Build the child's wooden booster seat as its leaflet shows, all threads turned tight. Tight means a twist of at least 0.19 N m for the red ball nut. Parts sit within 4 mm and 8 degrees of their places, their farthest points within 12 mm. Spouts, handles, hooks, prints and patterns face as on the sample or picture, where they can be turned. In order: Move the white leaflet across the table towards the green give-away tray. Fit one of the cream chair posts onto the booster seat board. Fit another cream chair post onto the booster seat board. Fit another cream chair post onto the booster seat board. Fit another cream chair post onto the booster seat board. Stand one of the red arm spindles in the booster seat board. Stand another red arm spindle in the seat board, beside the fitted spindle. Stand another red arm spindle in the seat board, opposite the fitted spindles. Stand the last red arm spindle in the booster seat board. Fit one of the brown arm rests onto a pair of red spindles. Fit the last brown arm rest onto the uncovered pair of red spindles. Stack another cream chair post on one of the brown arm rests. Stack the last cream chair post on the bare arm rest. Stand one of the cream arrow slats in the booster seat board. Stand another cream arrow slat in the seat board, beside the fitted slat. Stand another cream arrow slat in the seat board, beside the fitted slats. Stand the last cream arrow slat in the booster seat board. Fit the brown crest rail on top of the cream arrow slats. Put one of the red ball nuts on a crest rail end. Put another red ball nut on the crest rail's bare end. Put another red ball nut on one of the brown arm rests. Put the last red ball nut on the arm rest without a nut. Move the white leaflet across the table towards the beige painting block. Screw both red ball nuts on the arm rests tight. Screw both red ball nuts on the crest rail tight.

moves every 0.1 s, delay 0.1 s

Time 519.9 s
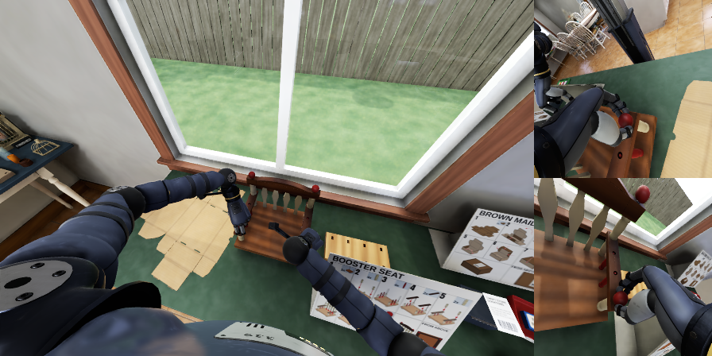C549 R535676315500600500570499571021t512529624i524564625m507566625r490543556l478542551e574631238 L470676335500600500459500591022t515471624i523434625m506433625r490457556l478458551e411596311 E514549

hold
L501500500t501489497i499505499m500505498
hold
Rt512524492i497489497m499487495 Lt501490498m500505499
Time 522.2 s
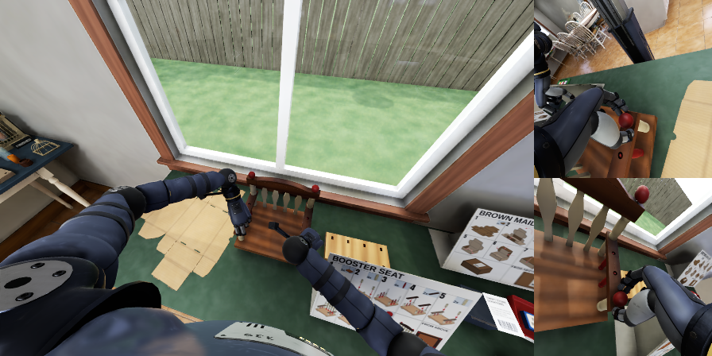C549 R535676315501600500571499571035t515522624i523572625m506572626r490540564l479539559e574631239 L470676335500600501459500591035t515478624i524428625m506428625r490459565l478460558e411596311 E514549

R501482499t500499500i500502500m500502500 L500483500t500502500i500498500m500498500e493490503
R500469500500497501500t500497500i500503500m500504500 L500473500500497500500t500504500i500497500m500496500
R500460500500492500500 L500465499500493500500
R500459501500487500500i500502500e515493511 L500465499500489500500
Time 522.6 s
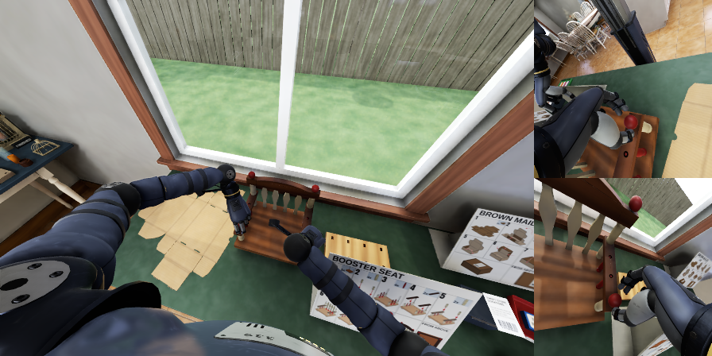C549 R535668315500600500569500572038t515521624i523573625m506574626r490540565l479539560e575631239 L470669335500600501457499590038t515479624i524426625m506427625r490460566l478460560e408593311 E514549

R499463502500484500500e519491512 L500471500499484500500
R498469507500482500500 L501476501499482500500
R496475514500481500500 L501478503500482500500
R493481521500481500500 L501481506500482500500
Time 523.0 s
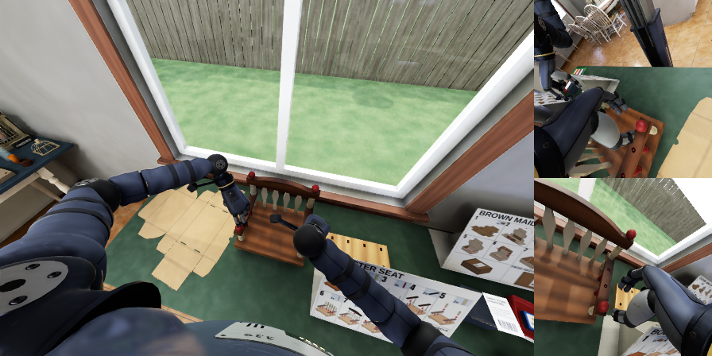C549 R535652317500600501551499586042t515519624i523575625m506576626r490540565l479539560e582627245 L470656335500600500438499579042t515482624i524425625m506424625r490460566l478460560e400587309 E514549

R490486528500481500500 L502484509500482500500
R489489532500481500500 L504486513500482499500
R490490533500481500500 L505488517500482499500
R494490532500481501500 L506490519500482500500
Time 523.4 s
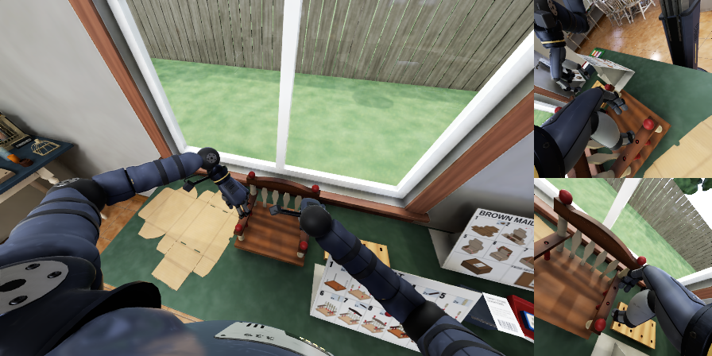C549 R531645330500600500520500598042t515519624i523575625m506576626r490540565l479539560e585621257 L472648340500600500417500556042t515482624i524425625m506424625r490460566l478460560e395584307 E514549

R499490530500481501500 L506492521500482500500e500494503
R505491528500481500500 L507492521500482500500
R509491527501482500500 L507492521500481500500
R514491526500482501500 L507492522500482500500
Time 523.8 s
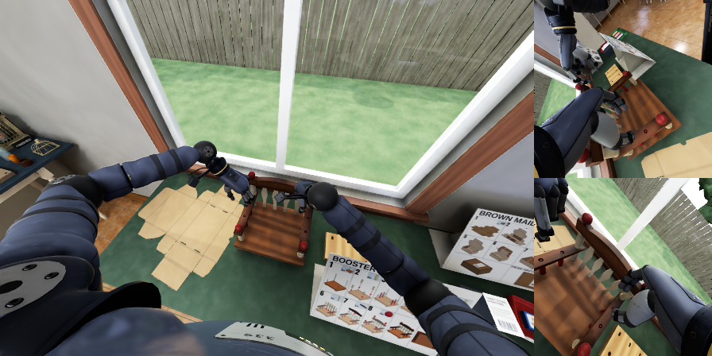C549 R531641343500600500491500600042t515519624i523575625m506576626r490540565l479539560e589614265 L475644349500600500405500531042t515482624i524425625m506424625r490460566l478460560e395582308 E514549

R519490524500481501500e520479512 L506492522500482500500
R524490523500481500500 L506493522500482500500
R526491522500481500500 L507493521500482500500
R527492521501482501500 L507492521501482500500
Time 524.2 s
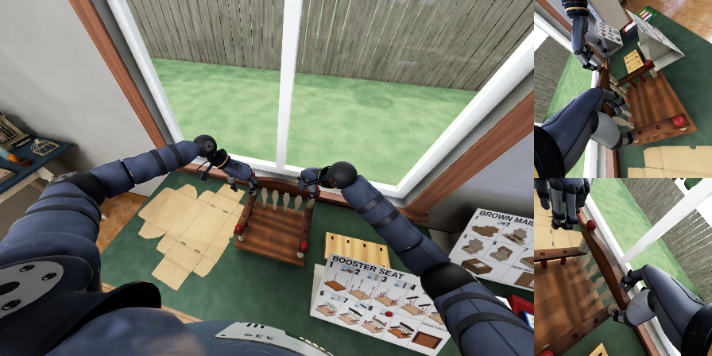C549 R538637353500600500466501594042t515519624i523575625m506576626r490540565l479539560e595607269 L477641357500600499400500506042t515482624i524425625m506424625r490460566l478460560e397581309 E514549

R526494519501483501500 L506492522501482500500
R519502513500487500500 L506492521500482500500
R510512507500493500500 L506492521500482500500
R503513502 L506492522501482500500
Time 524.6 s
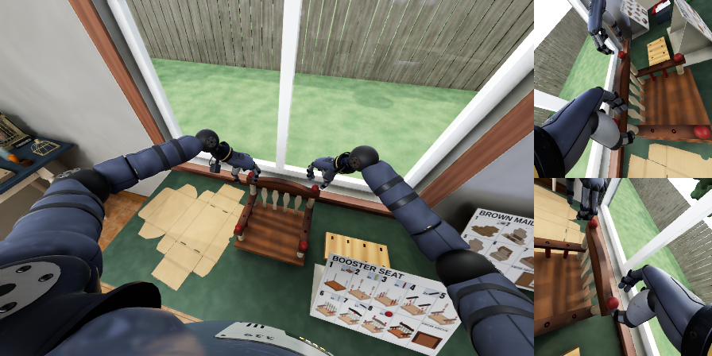C549 R549635361499600500444500583042t515519624i523575625m506576626r490540565l479539560e599600272 L480638367500600499402500478042t515482624i524425625m506424625r490460566l478460560e399581311 E514549

R500506500 L506493521501482500500
L506494520500482500500e508495508
L506497519500483500500
L505504514500488500500
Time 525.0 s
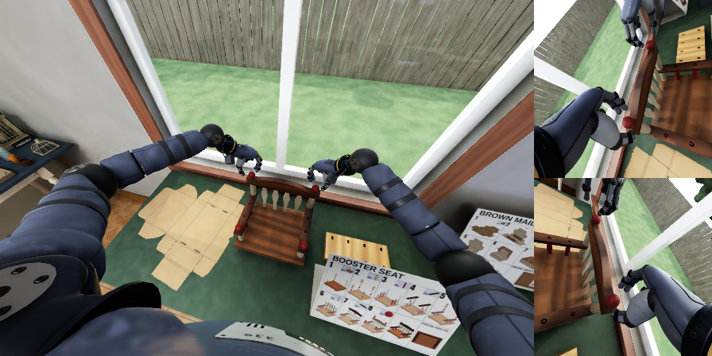C549 R550638361499600500442500582042t515519624i523575625m506576626r490540565l479539560e599601272 L483634377500600500412500452042t515482624i524425625m506424625r490460566l478460560e402579315 E514549

L502513507500494500500
L500512503
L500505500
hold
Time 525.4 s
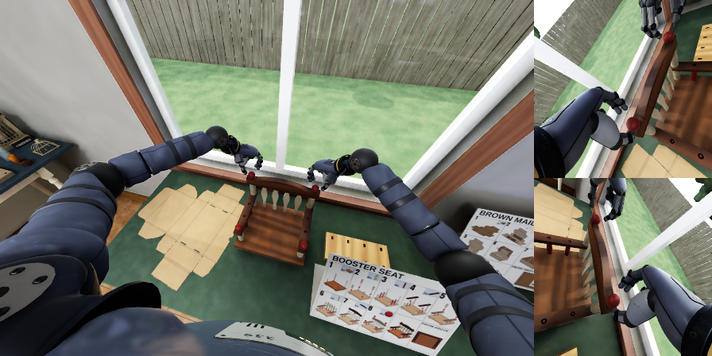C549 R550638361499600500443500582042t515519624i523575625m506576626r490540565l479539560e599601272 L484638381500600499418499442042t515482624i524425625m506424625r490460566l478460560e405581316 E514549

hold
L500500500500491500500t500498500i500501500m500502500
L500500500500481500500t500495500i500502500
L500500499500471501500t501487498i499506499m500506498r500500498l501500498e501512495
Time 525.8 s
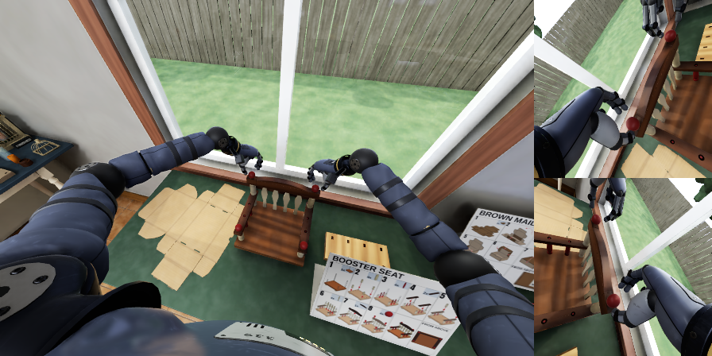C549 R550638361499600500443500582042t515519624i523575625m506576626r490540565l479539560e599601272 L484638381500600500424500435041t515481624i524425625m506425625r490460566l478460560e404581315 E514549

R500500500500499500500t500502500i500498500m500497500 L500500499500462501500t500496500i500502500m500502500r499500500l501500500
R500500500500493500500t501506499i500497500m500497499 L501500499500456500500t500503500m501500500r500500501
R500499500500486500500t500502500i500498500m500498500 L501499500501454500500i500498501m500498501
R500500500500476500500 L501500501500454500500
